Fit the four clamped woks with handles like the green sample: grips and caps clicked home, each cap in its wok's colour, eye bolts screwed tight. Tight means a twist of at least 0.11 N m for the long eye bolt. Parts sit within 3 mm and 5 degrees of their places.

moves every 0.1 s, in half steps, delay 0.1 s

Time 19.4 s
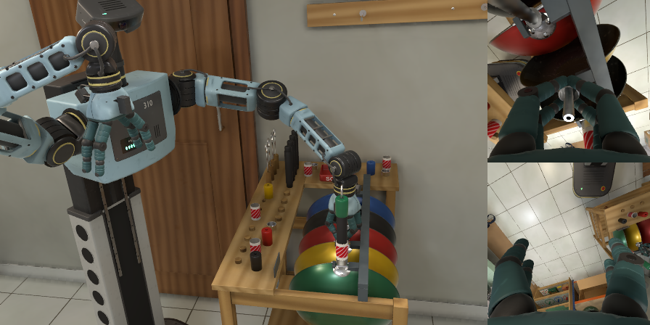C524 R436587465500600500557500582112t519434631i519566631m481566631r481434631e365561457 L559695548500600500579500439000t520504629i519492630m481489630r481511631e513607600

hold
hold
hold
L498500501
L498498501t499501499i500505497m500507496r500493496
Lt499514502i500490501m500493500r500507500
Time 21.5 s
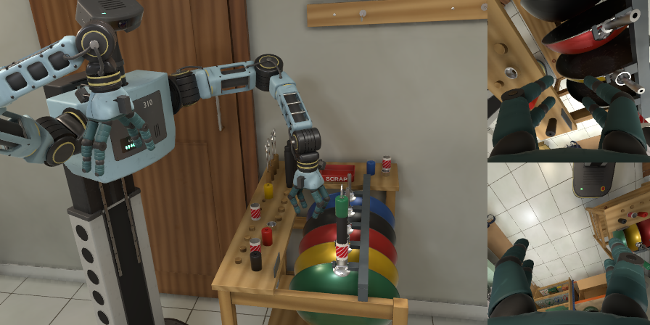C524 R436587465500600500557500582112t519434631i519566631m481566631r481434631e365561457 L533683568501600500579499439042t519529631i519471631m481471631r481529631e511593633

L376536592e446534595
L396528576
L426520554
L453512535
L477506517
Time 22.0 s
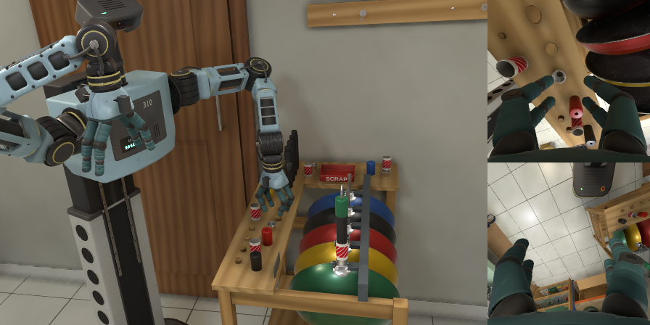C524 R435587465500600500557500582112t519434631i519566631m481566631r481434631e365561457 L510690585501600500579499439042t519529631i519471631m481471631r481529631e501599653

hold
hold
hold
L498500501
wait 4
L497500499
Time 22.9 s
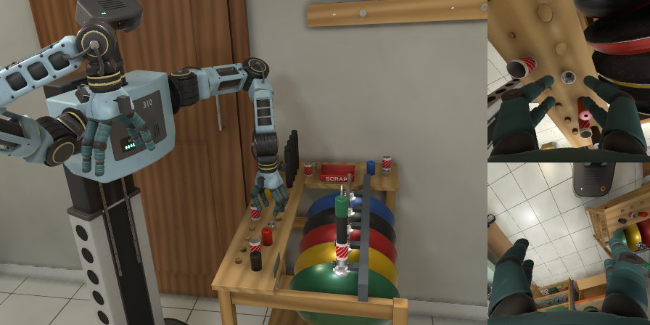C524 R436587465500600500557500582112t519434631i519566631m481566631r481434631e365561457 L507691588500600500579500439042t519529631i519471631m481471631r481529631e500600655

hold
hold
L498498501
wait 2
L498512501t500495500i500505500m500505500r500495500
L496530501
L496560501t500495500i500505500m500505500r500495500
L496578501t500495500i500505500m500505500r500495500e518530470
